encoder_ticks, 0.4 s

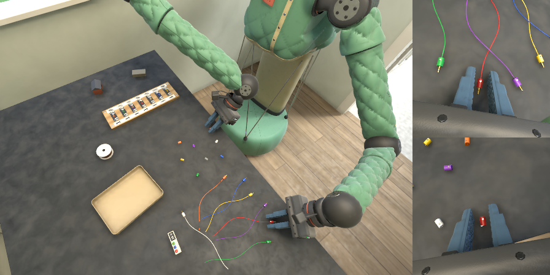R joints 97 8 -114 116 -126 91 130, 638 131 16, 62 -18 -77, -28 -96 0, 22. L joints 12 48 4 105 -107 81 -31, 746 513 16, 47 -45 -76, -69 -73 0, 18. Torso joints 577. Camera 998 452 742, -37 -35 -86, -72 70 3
3153,2135,751,3367,612,3083,3532,22,2189,2595,2097,3240,835,2964,1692,18,577

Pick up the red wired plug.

3153,2135,752,3367,613,3083,3532,0,2190,2595,2096,3240,835,2965,1692,0,577
